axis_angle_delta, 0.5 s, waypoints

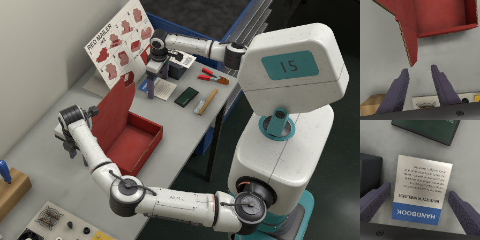R 620 -339 13, 0 0 -100, -3 100 0, 118. L 625 193 154, 9 -11 -99, -100 2 -9, 45. Base. Camera -9 868 1477, 25 -58 -78, -89 -46 6

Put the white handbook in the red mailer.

right position: 0.0 0.0 0.0; rotation: -0.71 -0.54 -0.46 0.1; gripper: 10.8
left position: 0.0 0.0 0.0
base: 0.0 0.0 0.0
